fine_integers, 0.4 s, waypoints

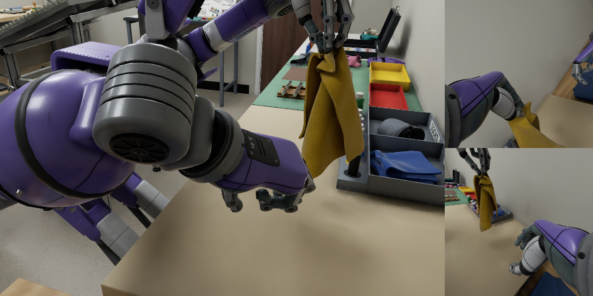R 465 -418 203, -14 40 -90, 86 50 9, 40, tips 15 19 125, 24 74 125, 6 74 125, -10 40 66. L 503 -167 347, 33 -19 -93, -80 47 -37, 0, tips 10 -36 125, 17 -50 125, 1 -51 125, -10 -43 56. Base. Camera 544 -778 455, -30 84 -45, 94 33 0
46458,-41774,20279,-13704,-24175,-4117,4038,1501,1903,12469,2386,7439,12549,620,7444,12509,-981,3996,6587,50347,-16736,34693,-14450,25223,-4873,0,1007,-3554,12454,1748,-4953,12483,138,-5132,12476,-992,-4292,5570,0,0,0

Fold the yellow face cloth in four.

46468,-41776,20280,-13705,-24175,-4118,4077,1514,1911,12470,2389,7433,12551,635,7503,12521,-983,3996,6596,50347,-16731,34703,-14456,25215,-4873,0,1813,-6633,11139,1936,-3649,11944,537,-3901,11769,-988,-4213,5643,1,1,0
